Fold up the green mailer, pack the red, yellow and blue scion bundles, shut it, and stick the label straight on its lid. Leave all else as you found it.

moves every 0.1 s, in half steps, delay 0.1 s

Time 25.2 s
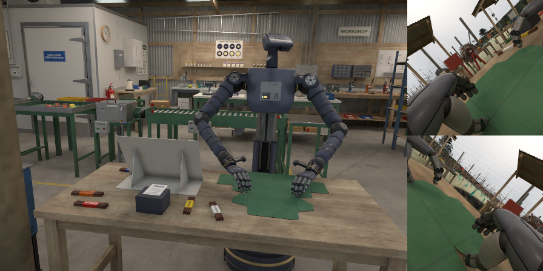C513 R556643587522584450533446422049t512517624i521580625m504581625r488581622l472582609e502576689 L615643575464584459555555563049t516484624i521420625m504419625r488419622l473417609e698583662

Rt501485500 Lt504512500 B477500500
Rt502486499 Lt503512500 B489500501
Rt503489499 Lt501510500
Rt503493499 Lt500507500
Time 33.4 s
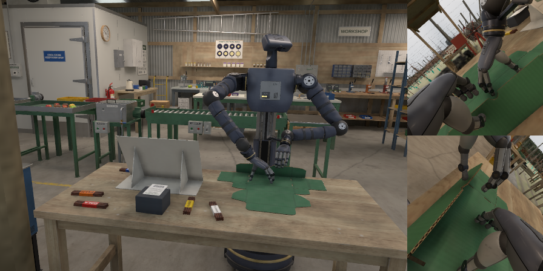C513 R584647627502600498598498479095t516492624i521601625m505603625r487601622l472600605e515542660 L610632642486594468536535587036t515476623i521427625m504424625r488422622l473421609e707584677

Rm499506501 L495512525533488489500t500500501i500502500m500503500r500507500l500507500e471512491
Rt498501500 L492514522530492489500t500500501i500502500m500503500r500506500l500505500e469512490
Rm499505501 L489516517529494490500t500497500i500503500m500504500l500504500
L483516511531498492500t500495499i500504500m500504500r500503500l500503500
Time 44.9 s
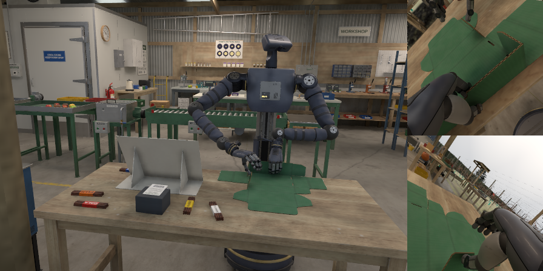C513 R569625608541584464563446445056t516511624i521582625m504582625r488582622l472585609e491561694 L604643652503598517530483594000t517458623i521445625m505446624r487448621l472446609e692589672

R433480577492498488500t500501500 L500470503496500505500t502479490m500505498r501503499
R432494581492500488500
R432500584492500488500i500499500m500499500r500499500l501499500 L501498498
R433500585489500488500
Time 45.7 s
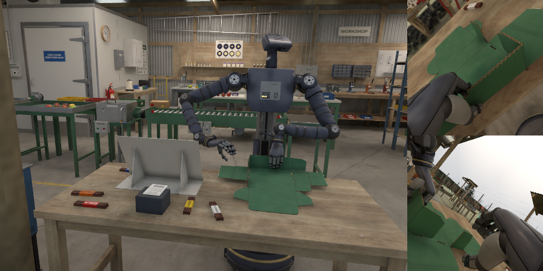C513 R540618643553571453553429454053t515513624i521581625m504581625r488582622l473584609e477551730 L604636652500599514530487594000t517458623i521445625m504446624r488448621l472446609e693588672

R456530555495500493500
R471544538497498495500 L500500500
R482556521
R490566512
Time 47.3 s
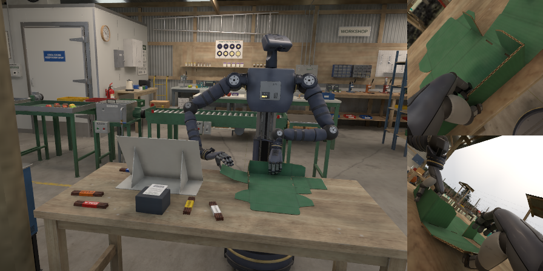C513 R541634647556567451550426456053t515512624i521581625m504581625r488581622l473583609e482561728 L604646652505598518530481594000t517459623i520446624m504447623r488449621l472446609e690589672

R554430485511500515500t500501501 L503516503m500504498r500501500
R565438482513500516500 Lm500503498
R574450481514500514500
R581462482512500513500t502503500
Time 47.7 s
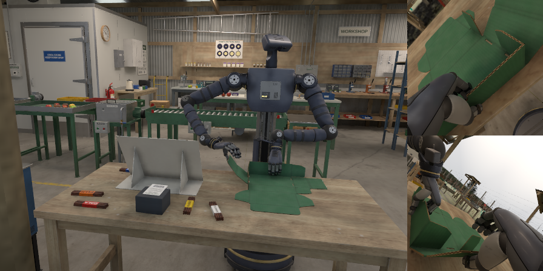C513 R551622644549576457557435450055t514511625i521581625m504581625r488581622l473583609e479555728 L604646652505598518530482594000t517459623i520446624m504447623r488450621l472446609e690589672

R565476485509500511500t502503500
R532490490t502503500
hold
Rt502502499
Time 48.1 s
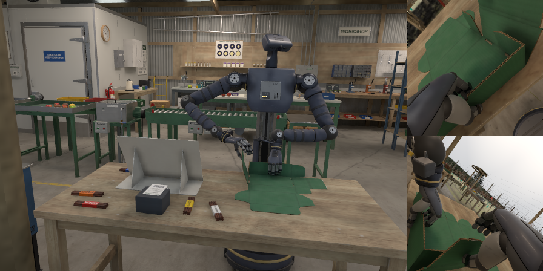C513 R564616642543582463562443446053t515513625i521581625m504581625r488581622l473583609e479555723 L604647652505598518530482594000t517459623i520446624m504447623r488450621l472446609e690590672

hold
R491498498
R456486505
R417474511
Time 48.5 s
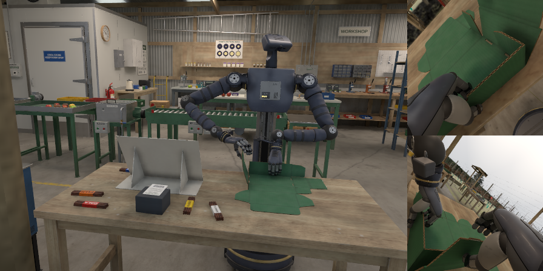C513 R562616642543582462562443446052t516513624i521581625m504581625r488581622l473583609e478552724 L604647652505598518530482594000t517459623i520446624m504447623r488450621l472446609e690590672

R402468514 L503510503
R413472513502500501500t500502500i500499500r500497500l500496500 L503506503t501484493i500508497m500502499
R460490511508504506500t499501500m500499500r500499500l500499500 L503502503t500495498i500503499m500501500
R506504508514508512500r500499500l500499500 L503498503t500501500i500499500m500499500r500499500l500499500
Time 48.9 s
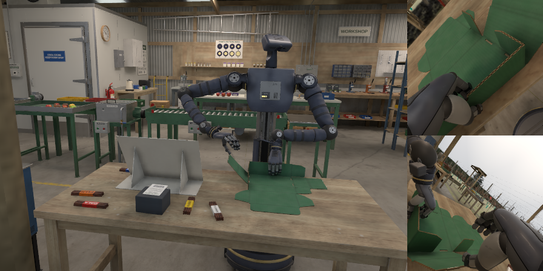C513 R543610645542583463562444445051t516515624i521580625m504581625r488579622l473581609e473539730 L604646652505598518530481594000t517459623i521445624m504447623r488449621l472446609e690590672

R533512507517510514500t499505500i500497500m500498500 Lt500502500i500498500m500498500r500498500l500498500
R539514507517512514500t500500501i500499500m500499500r500499500l500499500 L502498501t500499500i500500499m500500499r500499500l500499500
R542514506517512514500t500505500i500497500m500498500 Lt500501500i500499500m500499500r500498500l500498500
R542514506517512514500t500499500i500499500m500499500r500498500l500499500 L500492500t500506500i500495500m500495500r500493500l500494500
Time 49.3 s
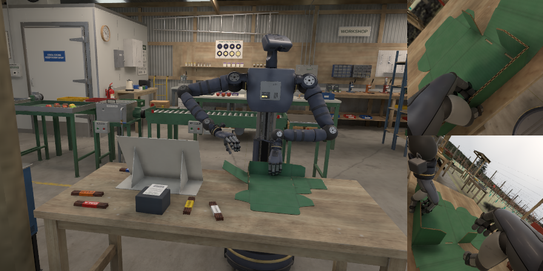C513 R550613647531590471562458434047t515517624i521578625m504579625r488579622l473581609e474540726 L604646652505598518529481594002t517461623i521443624m504445623r488448621l472444609e690590672

R540514508517512514500t500505500i500497500m500498500l500499500 L500468500496500502500t499509501i500491501m500492502r500492500l500489500
R540516508517510514500t500499500i500499500m500499500r500498500l500498500 L501444498493500505500i500493501r500491500l500493500e510490488
R540516508517510514500m500498500 L502434501492500506500t499507501i500495501m500493502r500490501l500492500e512486486
R542516506517512514500t500499500m500499500l500498500 L504436501492500506500t499506500i500496500m500494500r500492501l500494500e512488489
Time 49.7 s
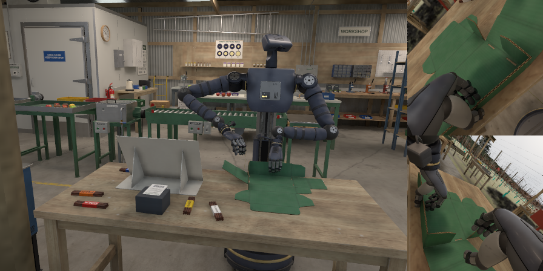C513 R558616649519596481560473424043t515519624i521576625m504577625r488577622l472579609e476544718 L604638652503599515530485594019t516470624i521435625m504438625r488438621l472435609e692588670

R542516506517512514500i500499500m500499500r500499500 L507444501491506508500t499505500i500496500m500494500r500494500l500494500
R542516506517512514500r500499500 L514456502491512511500i500497500r500496500
R543514505515514513500t500506500i500497500m500498500l500499500 L523472504488518514500t500503500i500497500m500497500r500497500l500497500
R546514505514518512500t499500500i501500500m500499500r500498500 L532484506487524515500t500503500i500497500m500497500r500497500l500497500
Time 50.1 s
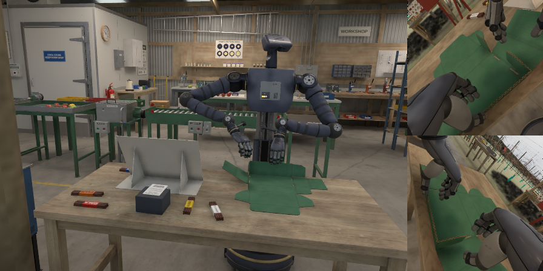C513 R567620651508599492554489417042t515519624i521575625m504576625r488576622l472578609e481553707 L606626652496600508536494593030t515475624i521431625m504431625r488430621l472428609e700584670

R547514506514520509500t500506499i500497499m500498499l500499500 L536490507486528517500
R550514506512524507500t500501500i500499500m500499500l500499500 L535490506486530517500t500503500i500497500m500497500r500497500l500497500
R553512503512528505500t500499500m500499500 L533492507487530518500
R554512501510530503500t500499500i500501500m500501500r500499500l500499500 L535492506487528518500t500503500i500497500m500497500r500497500l500497500
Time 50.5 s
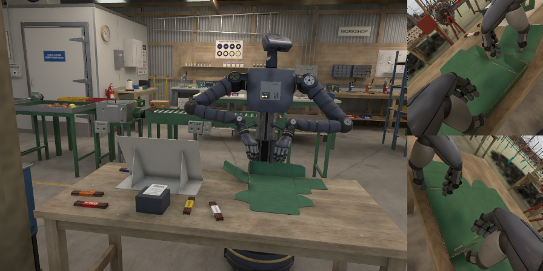C513 R577623652501600501540501408036t515523624i521573625m504574625r488574622l472577609e491565698 L613624653485599499555509583036t515479624i521427625m504428625r488427622l472425609e717574675

R555512500507532501500t500499500i500499500m500499500 L536492504486528517500
R558512502506534500500i500500501m500501500l500499500 L536490504485528518500t500503500i500498500m500497500r500497500l500497500
R558510502506536500500t500504500i500498500m500499500 L535490506486528520500
R556512502507534501500t500501500i500498500m500497500r500498500l500498500 L535492506487528518500t500503500i500497500m500498500r500498500l500498500
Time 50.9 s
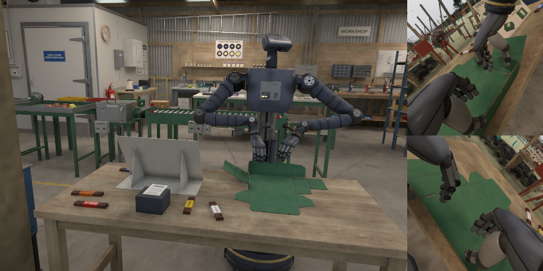C513 R588625652502600507519506402037t515522624i521573625m504574625r488573622l472576609e503574693 L619622653473596494568523570041t515481624i521425625m504425625r488424622l472422609e728565679

R548518502506530502500t501506499i500496499m500498500 L535492506486530517500i500498500
R537526500504524501500t500501500i500497500m500497500r500496500l500496500 L533490504485530518500t500503500i500497500m500498500r500498500l500498500
R521536500506514500500t500504500m500499500e534516497 L533490504486528520500r500498500l500498500
R508544499506506500500t501511498i500495499m500497499r500496500l500495500 L533492504487530518500t500503500i500497500m500497500r500497500l500497500
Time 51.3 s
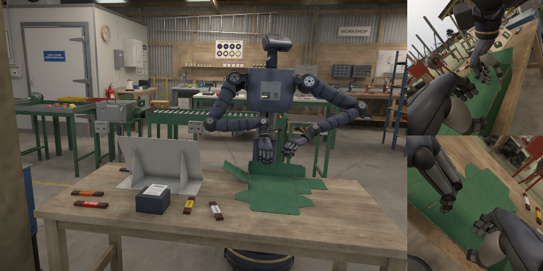C513 R599630652504599511495511401033t513522624i521569625m504571625r488570622l472572609e519584689 L628619654457590491577542548048t515485624i521422625m504422625r488422622l472420609e738553689

R501554496504502501500t504522496i500493498m500497499 L533494504486530517500
R500552497504500501500t502516496i500493498m500496499r500496500l500496500 L533496501486528517500t500502500i500498500m500497500r500497500l500498500
R498542499506498502500t501511497i500494499m500496500r500496500l500497500 L533496501486528517500e502512538
R500534500505498504500t501506499r500496500l500497500 L531498503486526517500t501502500i500498500m500498500r500498500l500498500
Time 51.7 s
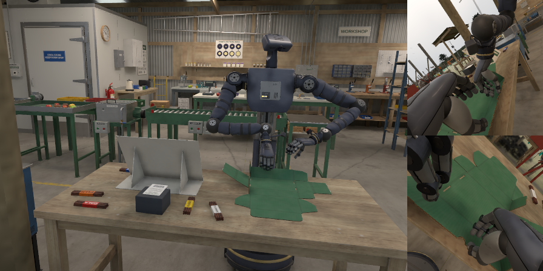C513 R600639652504599515493515401013t516537621i521563623m504568624r488567622l472568609e521586691 L634618655446584492579554528052t514487624i521420625m504420625r488419622l472417609e740554698

R500530497505500504500t501507498i500495500m500496500l500497500 L529504503489524517500
R500528497504500501500t500504499i500497500r500497500l501496500 L523512501491522514500r500499500
R500518500503500500500t501508497i499495499m500496499r500497500l501496500 L513530500492516509500t500501500i500499500r500499500l500499500
R499506502t500504499m500497500r500496500l500497500 L503546503495510506500
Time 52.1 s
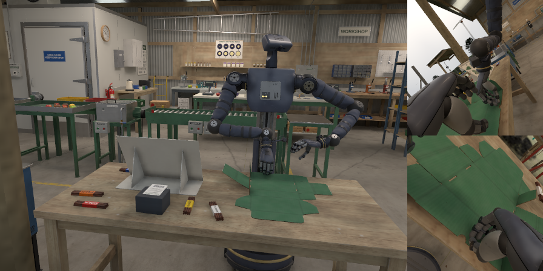C513 R600645652502598519494519402000t517545620i521557623m504562624r488562622l472564609e523587691 L640619656436576496576564509056t515488624i521418625m504418625r488417621l472415609e739557701

Rt501509497i500493498m500496500l500498500 L497554503497506503500
Rt501510496i500492498m500496500r500497500l500498500 L496550502
Rt502512495i500491497m500496499l500497500 L497532500
Rt499490505i500500502m500499502r500498500
